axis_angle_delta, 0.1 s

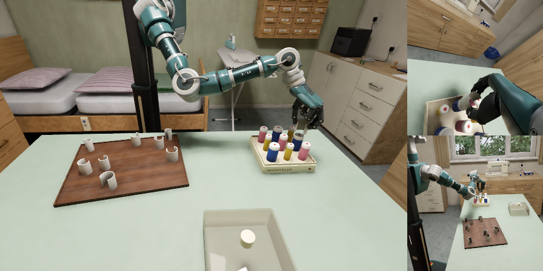R 668 -306 150, 0 0 -100, 93 -37 0, 34, tips 15 21 124, 24 70 125, 6 70 125, -10 43 56, -22 42 51. Base. Camera 473 -997 487, -19 82 -54, 97 24 3

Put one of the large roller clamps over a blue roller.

position: 0.0 0.0 0.0; gripper: 1.9; thumb: 0.0 1.2 -0.2; index: 0.0 -0.6 -0.2; middle: 0.0 -0.5 -0.1; ring: 0.0 0.0 0.0; little: 0.0 0.0 0.0
